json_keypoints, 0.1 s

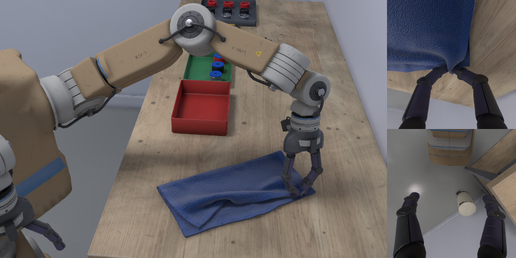R 283 22 968, 0 0 -100, 0 100 0, 126, tips 0 -74 146, 0 74 147. L 437 589 924, 19 -12 -97, 31 95 -5, 1, tips 0 8 146, 0 -10 148. Camera 851 -51 1603, -63 51 -58, 63 78 0
{"right": {"points": [283.3, 22.4, 1087.6, 283.0, -51.0, 967.8, 283.0, 95.1, 967.4], "thumb": [0.0, -74.4, 146.1], "index": [0.0, 73.6, 146.7]}, "left": {"points": [414.0, 603.1, 1041.4, 440.5, 598.7, 923.9, 433.8, 578.5, 925.1], "thumb": [0.0, 7.8, 146.0], "index": [0.0, -10.2, 147.7]}}

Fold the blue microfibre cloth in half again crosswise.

{"right": {"points": [283.1, 22.2, 1087.5, 282.9, -51.1, 967.7, 282.9, 95.0, 967.4]}, "left": {"points": [413.4, 600.3, 1045.5, 440.0, 597.4, 928.1, 433.7, 578.5, 928.8], "thumb": [0.0, -24.1, 125.0], "index": [0.0, 37.4, 111.0]}}
